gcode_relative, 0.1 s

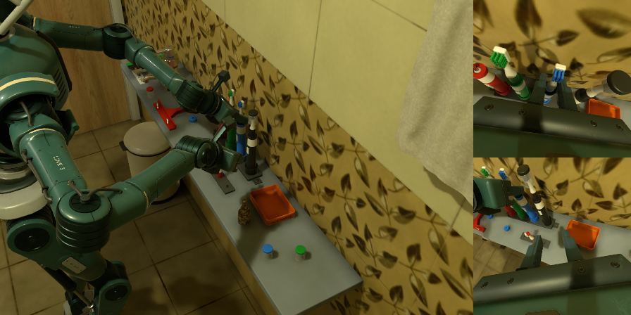R 466 -321 208, 66 38 -65, 49 -87 -1, 36. L 590 -151 174, 76 2 -64, 3 -100 -1, 21. Camera 48 -1097 1003, 36 65 -67, 88 -48 0

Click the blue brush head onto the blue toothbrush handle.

T1 G91 G1 X2.5 Y5.8 Z-8.8 A-0.2 B0.3 C3.7 S35.7
T2 G91 G1 X-1.6 Y-0.2 Z1.1 A0.0 B0.0 C0.0 S28.8
